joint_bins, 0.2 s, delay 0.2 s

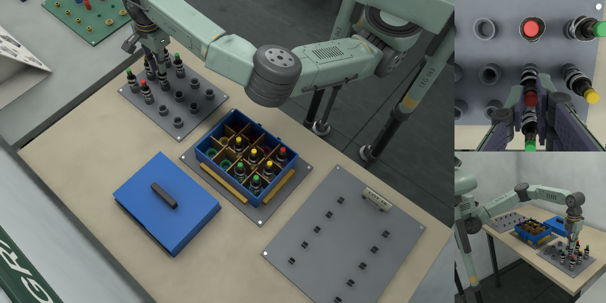R joints 16 110 90 82 71 93 -92, 518 -490 100, 0 0 -100, -13 -99 0, 11. Torso joints 584. Base. Camera 973 79 890, -38 -29 -88, -57 82 -2

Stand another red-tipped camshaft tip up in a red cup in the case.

116 137 118 134 119 136 130 0 128 128 128 128
